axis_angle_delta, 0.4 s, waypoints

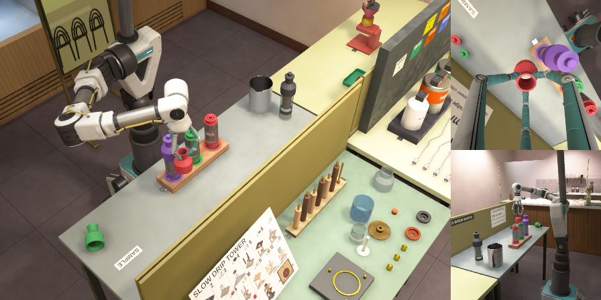R 519 -211 243, 0 -1 -100, -36 93 -1, 28, tips 0 -20 198, 18 11 199, -18 10 199. Base. Camera 1442 -987 1546, -46 50 -73, 75 67 -1

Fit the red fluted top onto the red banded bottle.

position: -2.0 10.9 3.7; rotation: 0.07 0.02 -1.00 4.3; gripper: 1.3; thumb: 0.0 1.0 -0.2; index: -1.8 -0.8 -0.6; middle: 1.9 -0.6 -0.6
base: 0.0 0.0 0.0
